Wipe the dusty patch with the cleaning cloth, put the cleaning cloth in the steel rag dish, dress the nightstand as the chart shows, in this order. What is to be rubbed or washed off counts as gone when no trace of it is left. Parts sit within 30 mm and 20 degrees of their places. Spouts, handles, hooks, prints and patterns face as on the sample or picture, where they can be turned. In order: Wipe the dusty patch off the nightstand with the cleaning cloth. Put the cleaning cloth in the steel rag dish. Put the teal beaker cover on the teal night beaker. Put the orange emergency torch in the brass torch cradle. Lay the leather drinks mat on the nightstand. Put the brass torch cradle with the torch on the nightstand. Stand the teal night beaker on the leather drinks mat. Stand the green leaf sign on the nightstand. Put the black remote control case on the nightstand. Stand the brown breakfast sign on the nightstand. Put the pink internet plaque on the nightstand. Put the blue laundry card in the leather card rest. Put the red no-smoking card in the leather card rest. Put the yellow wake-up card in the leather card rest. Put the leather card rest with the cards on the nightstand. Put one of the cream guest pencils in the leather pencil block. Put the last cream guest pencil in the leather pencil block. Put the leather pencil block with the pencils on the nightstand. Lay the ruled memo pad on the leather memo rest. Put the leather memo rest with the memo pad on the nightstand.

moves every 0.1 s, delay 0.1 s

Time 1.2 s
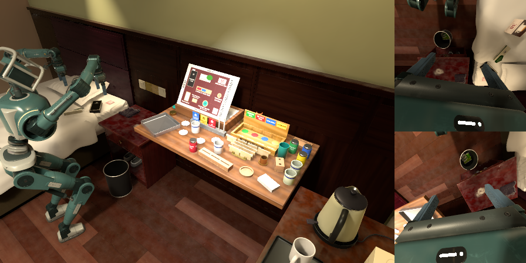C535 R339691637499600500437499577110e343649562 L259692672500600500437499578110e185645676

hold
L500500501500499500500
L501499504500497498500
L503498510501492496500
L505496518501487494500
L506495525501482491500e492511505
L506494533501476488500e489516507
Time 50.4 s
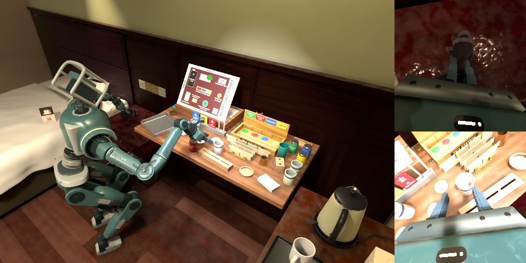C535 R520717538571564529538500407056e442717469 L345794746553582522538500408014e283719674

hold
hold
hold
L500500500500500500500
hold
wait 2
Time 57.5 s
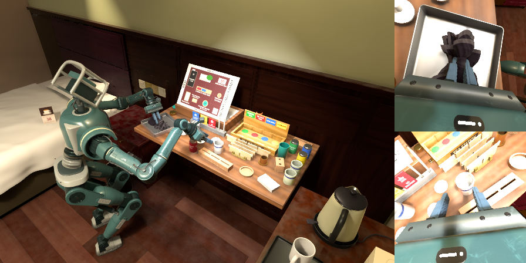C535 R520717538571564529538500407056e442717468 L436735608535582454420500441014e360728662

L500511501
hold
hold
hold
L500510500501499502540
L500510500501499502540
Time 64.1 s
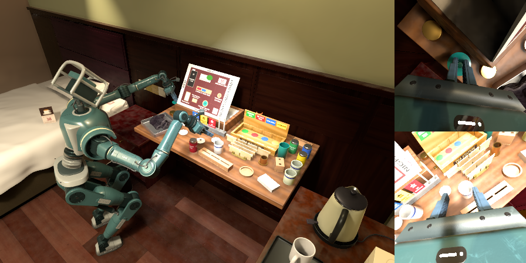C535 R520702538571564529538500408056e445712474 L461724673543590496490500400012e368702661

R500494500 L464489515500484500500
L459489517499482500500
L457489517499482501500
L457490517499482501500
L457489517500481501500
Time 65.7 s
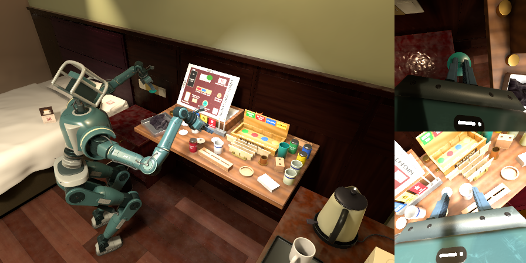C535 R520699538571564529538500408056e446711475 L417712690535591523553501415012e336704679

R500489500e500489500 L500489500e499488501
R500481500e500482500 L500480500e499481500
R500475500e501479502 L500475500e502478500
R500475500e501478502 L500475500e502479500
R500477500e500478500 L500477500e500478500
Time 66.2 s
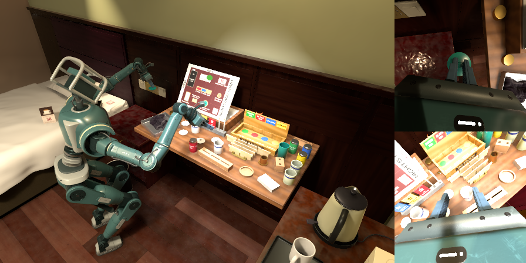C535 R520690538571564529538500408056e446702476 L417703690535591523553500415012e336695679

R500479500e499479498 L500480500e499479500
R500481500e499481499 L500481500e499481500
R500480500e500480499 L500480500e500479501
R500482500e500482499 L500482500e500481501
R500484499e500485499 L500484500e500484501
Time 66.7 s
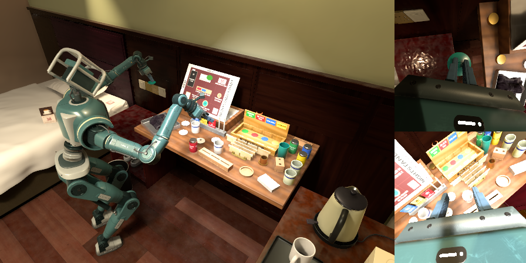C535 R520678538571564529538500408056e446691475 L417691690535591523553501415012e336684679

R500487500e500487500 L500487500e500486501
R500490500e498487497 L500490500e498488501
Re498492497 Le497492500
hold
hold
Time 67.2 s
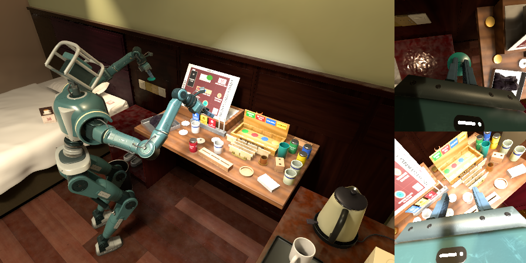C535 R520675538571564529538500407056e446686474 L417687690535591523553501415012e335679679

hold
hold
hold
B500497498
B501493495
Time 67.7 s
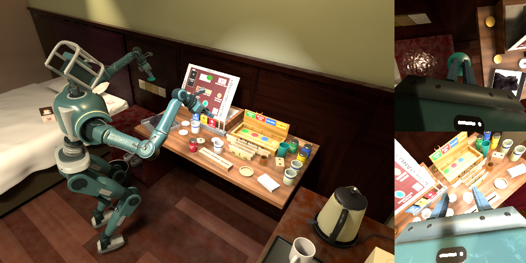C535 R520675538571564529538500408056e446686474 L417687690535591523553500415012e336679679

B503488492
B504484489
B504480486
B504476484
B505473482
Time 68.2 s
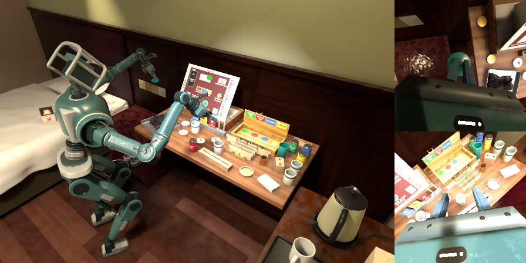C535 R525674523572564526534500406056e449686463 L430687679536591521549500413012e348679672

B506470480
B507468478
B507465477
B507463475
B507462474
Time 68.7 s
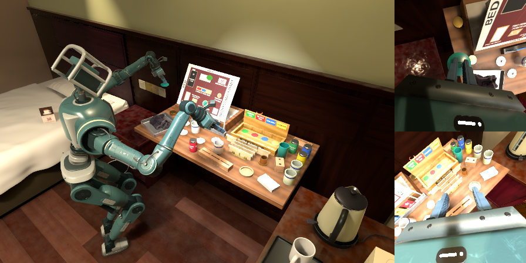C535 R535674494574564520526500403056e453686440 L452687658538591518542500409012e370679657

B507461474
B508461474
B508461473
B508462473
B507462475
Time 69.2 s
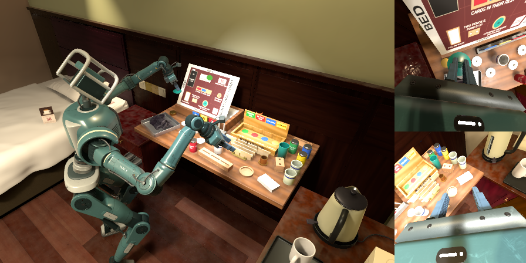C535 R542675462575564513517500402056e456686414 L474687633539591515534501406012e394679637

B507464476
B506466477
B506469479
B505472481
B505475483
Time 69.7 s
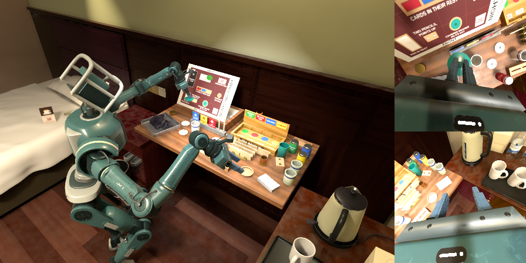C535 R546675429576564506508500400056e456686391 L494687605541591511525501403012e413679619

B504479485
B504482488
B503486491
B502491494
B501495497
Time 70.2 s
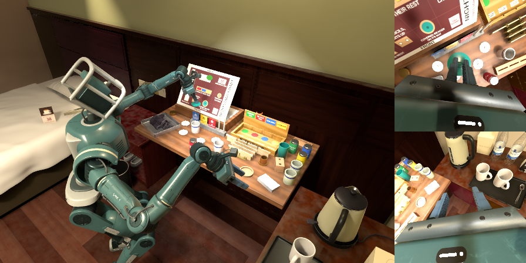C535 R547675414576564503504500400056e456686380 L502687592541591509521501402012e422679609

B503498497
B510498494
B521496487
B533493479
B543490472
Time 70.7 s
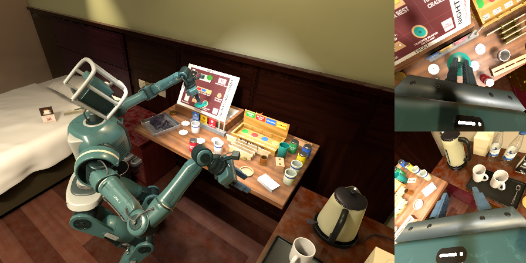C535 R550674409577564501502500400056e460686376 L511686588542591508518500402012e434679607

B551487468
B558486464
B562485461
B565484458
B566483458
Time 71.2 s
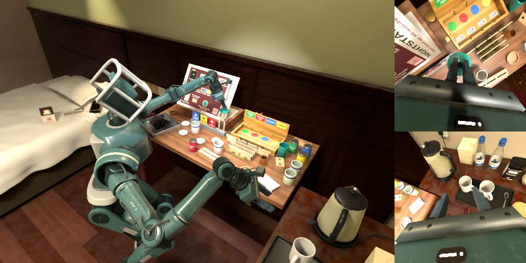C535 R569674386576564491489500401056e476686364 L553687568542591503505500400012e482679596

B564484459
B561485461
B556487464
B548488469
B539490475
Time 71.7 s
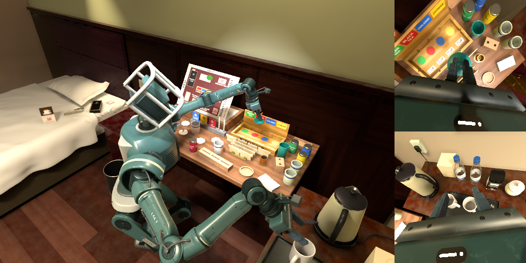C535 R586675357574564481475500403056e490686350 L596687540542591497491501400012e528679579

B530493481
B519496488
hold
hold
hold
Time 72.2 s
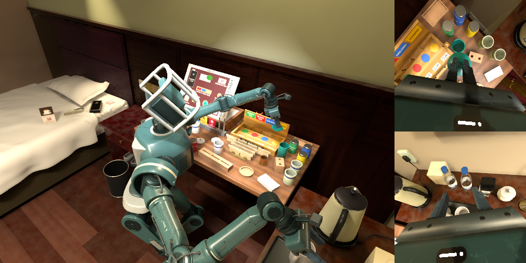C535 R591675346573564477470500405056e493686345 L609687529542591495486501401012e540679573

hold
hold
hold
hold
L503504500
L506509501
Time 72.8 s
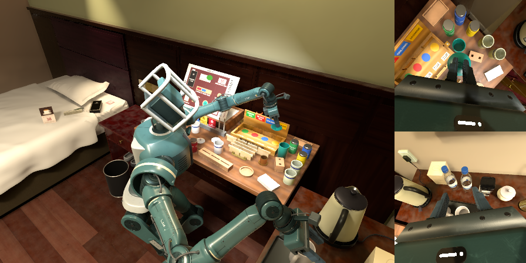C535 R591674346573564477470500405056e493686345 L609687529542591495486500401012e540679573

L511517501
L516525502
L522532502
L524536503
L520535502
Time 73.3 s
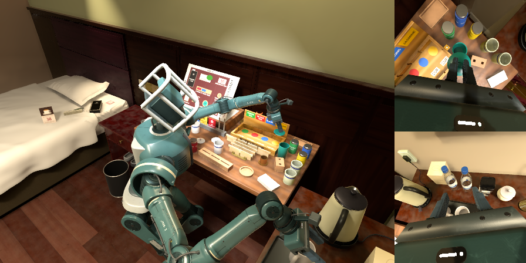C535 R591674346573564477470500405056e493686345 L619701530541591495486500401012e541684571

L515531502
L508522501
L503514501
L500507500
hold
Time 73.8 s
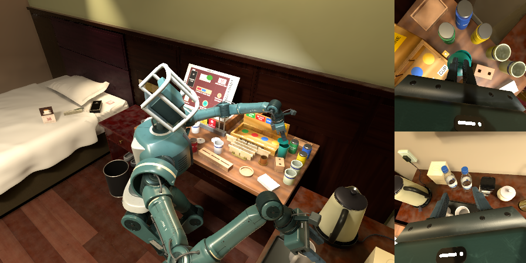C535 R591674346573564477470500405056e493686345 L623711530542591495486500401012e541688571

hold
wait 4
L503500498
L505500496
L506500494
L505501495
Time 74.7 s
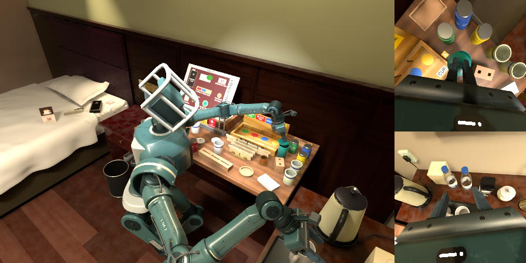C535 R591674346573564477470500405056e493686345 L625712529542591495486500401012e542688569

L503503497499500500500
L501504499
L500506500
L500507500
L500507500
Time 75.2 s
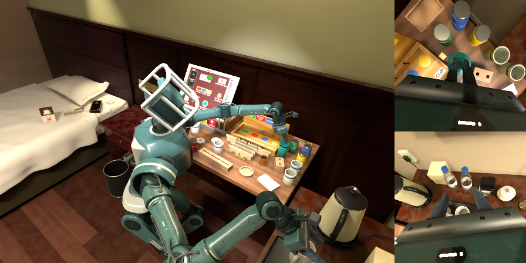C535 R591674346573564477470500405056e493686345 L626714528542591494486500401012e542689568

L500507501
hold
hold
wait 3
L500501499
L499501499
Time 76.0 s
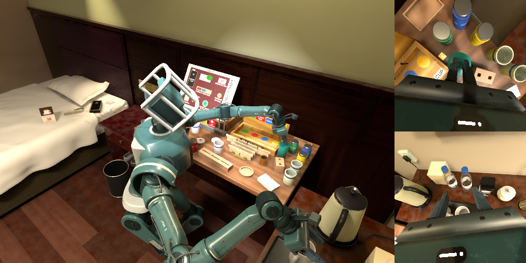C535 R591674346573564477470500405056e493686345 L626716528542591494486500401012e542690568

hold
hold
hold
L500501500500500500518
hold
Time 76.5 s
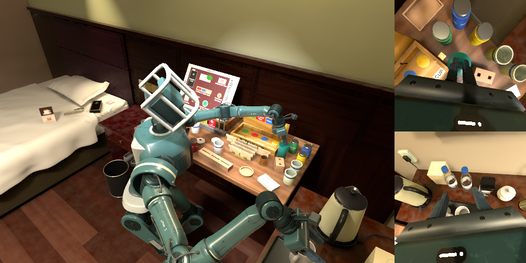C535 R591674346573564477470500405056e493686345 L625716528542590494486500401023e542690569

hold
hold
L500498501
L499492501
L497480501
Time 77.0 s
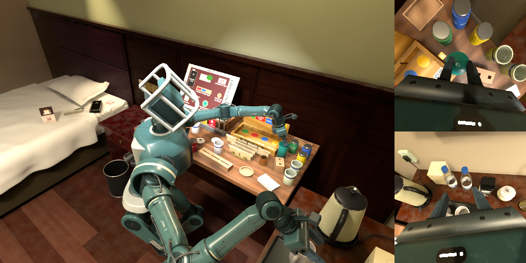C535 R591675346573564477470500405056e493686345 L625715528542591494486500401030e542689569

L494469501
L494468501
L495476500
L497486500
hold
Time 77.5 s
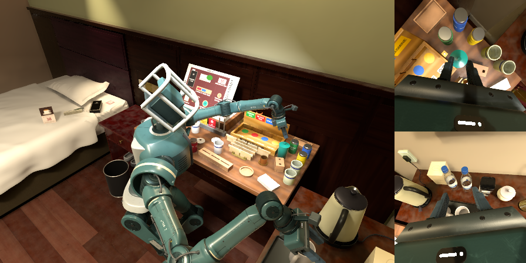C535 R591674346573564477470500405056e493686345 L622701529542591494486500401030e542684569

L500498500
hold
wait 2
L496496500500499499527
L491490499500499497500
L483480499500499495500
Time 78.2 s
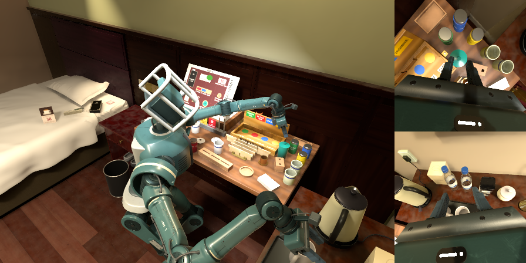C535 R591674346573564477470500405056e493686345 L621700528543590494487500401035e542683570

L476472498499498492500
L470465497499498490500
L467461497499498489500
L466459497499498489500
L466459497498498489500
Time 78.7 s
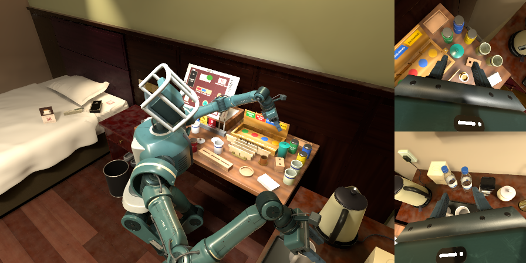C535 R591674346573564477470500405056e493686345 L605681527559580495491501400057e535680579

L465459496498498489500
L465459497499498489500
L468462497499498490500e492481507
L473467498499498491500e489475508
L480476498499498494500e491479506
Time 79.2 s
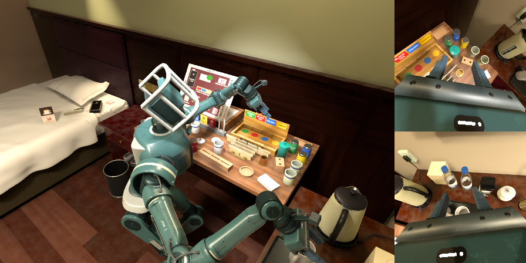C535 R591674346573564477470500405056e493686345 L588661525574567496494500400057e531671584

L487485499500499496500e494486503
L495494499
L499498500
hold
hold
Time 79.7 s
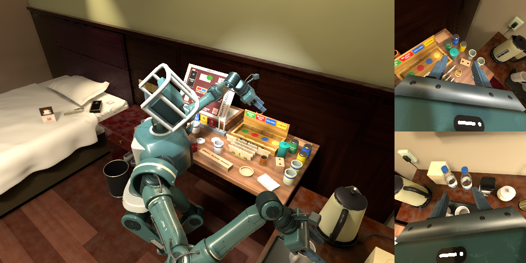C535 R591674346573564477470500405056e493686345 L585657525576564496495500400057e529668585

B501502500
B504509500
B509517500
B511521500
B510518500
B505509499
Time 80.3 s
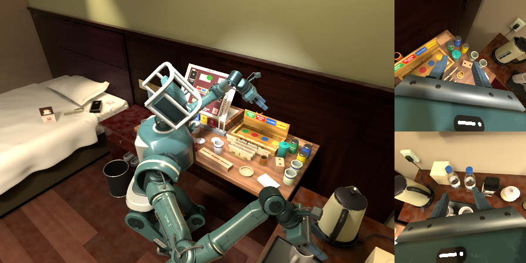C535 R596674354573564477470500405056e498686352 L590657533576565496495500400057e534668592

hold
hold
hold
hold
hold
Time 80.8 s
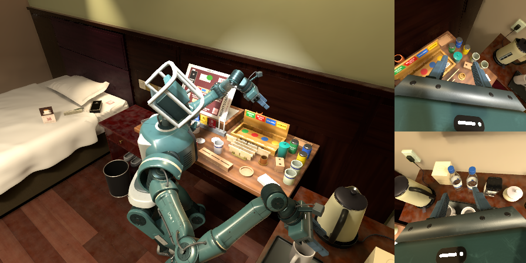C535 R596674354573564477470500405056e498686353 L590657532576564496495500400057e534668592

hold
L500500501501502501500
L501501503502505501500
L501501505503509502500
L501502508505512504500
L501503509507515505500
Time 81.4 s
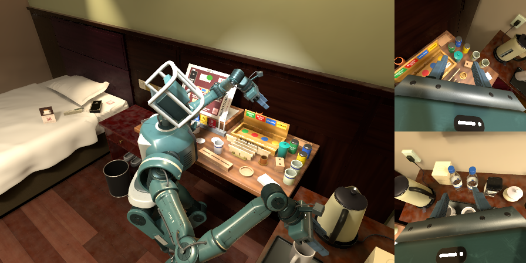C535 R596674354573564477470500405056e498686353 L590657534574566492486503401057e532669594

L502503510507517505500
L501503510507517505500
L501503511508517506500
L501503511508517506500
L501503511507517505500
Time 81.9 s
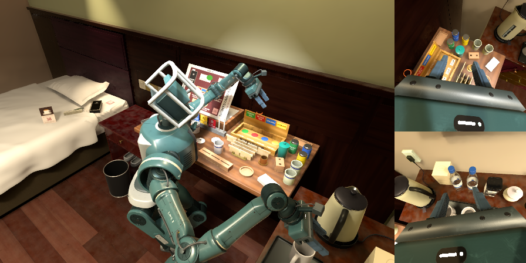C535 R596674354573564477470500405056e498686353 L591659540561576479453514413057e530670596

L501503511507517505500
L501503511508517505500
L500503510508517505500
L500503511507517505500
L500502511507517506500e499491499
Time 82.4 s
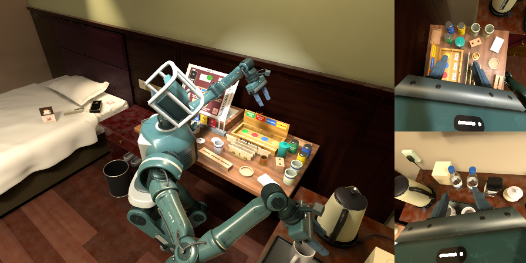C535 R596674354573564477470500405056e498686353 L591661545548584474429519432057e530670596

L501502512508517506500e498486499
L500502512508517505500e498486499
L500503512507518505500e499486498
L500503513508517505500e498485498
L501502513508517505500e499484496
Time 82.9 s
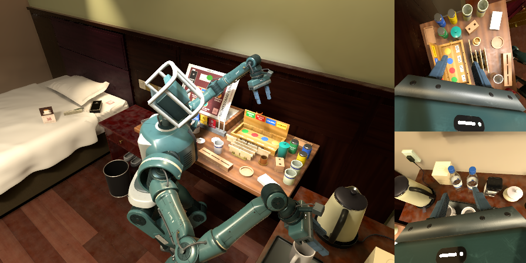C535 R596674354573564477470500405056e498686353 L591662552528592473409517463057e529662595

L501502512508517505500e500485495
L501503513507517505500e501483494
L500502513507517505500e500484494
L500502514508517505500e501486493
L501502513508518505500e501482491
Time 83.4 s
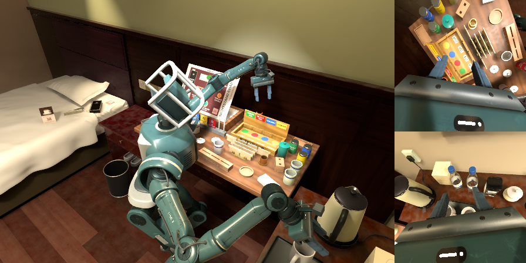C535 R596674354573564477470500405056e498686353 L592663559512597480401511496057e529654592

L502502514508517505500e498478491
L502502519508517504500e496479492
L503502525508517503500e497482492
L506504532508518502500e498487493
L508505538508518501500e500491495
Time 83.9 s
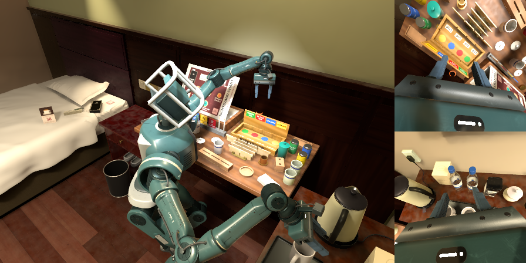C535 R596674354573564477470500405056e498686353 L593664568501600491403503525057e528645588

L510506546508518499500e499494497
L512506550507518497500e500497498
L513506551507517497500
L512506546506515497500
L509505534505511498500
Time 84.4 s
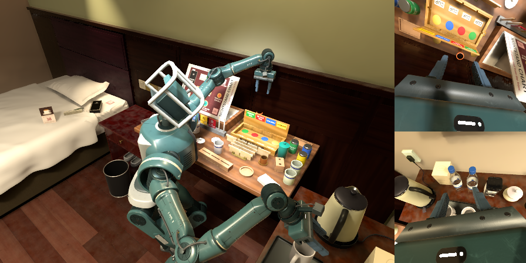C535 R596674354573564477470500405056e498686353 L599668593503600503416501554057e530644586

L505503521504507498500
L503501509502504499500
hold
hold
hold
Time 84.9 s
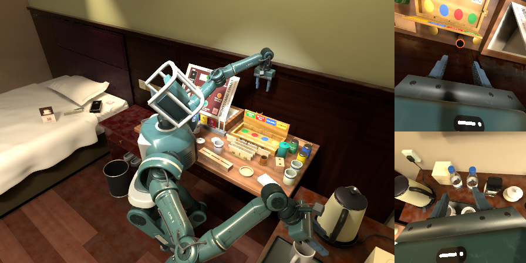C535 R596674354573564477470500405056e498686353 L601669601505600507421500561057e530644585

L500500500
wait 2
L500507500
L501515501
L502527502
L502536502
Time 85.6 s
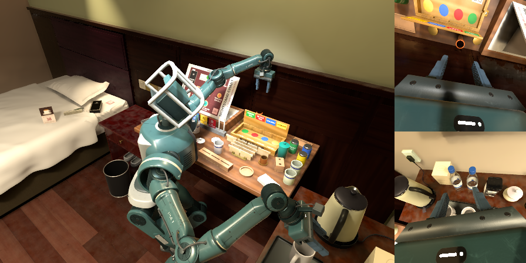C535 R596674354573564477470500405056e498686353 L601675601505600507421500561057e529647588

L501542503
L501543503
L502542503
L502541503
L502540503e496511507
